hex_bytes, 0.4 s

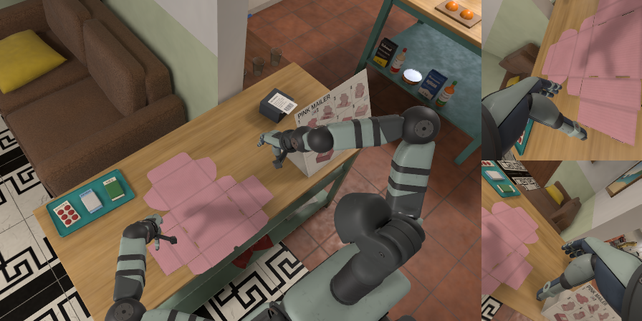R 135 937 647, 0 100 0, -59 0 81, 81, tips 13 -10 103, 18 89 104, 3 90 105, -11 90 102. L -224 1174 470, 2 99 -14, 5 -14 -99, 81, tips 13 10 103, 18 -89 104, 3 -89 105, -11 -90 102. Base. Camera 2120, 4 83 55, 100 -5 0

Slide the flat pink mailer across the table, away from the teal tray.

80080080080080080000080080080080080080080080080080080080073A8BB8567C47ED7DE000800800800800800800800800800800800800800800800
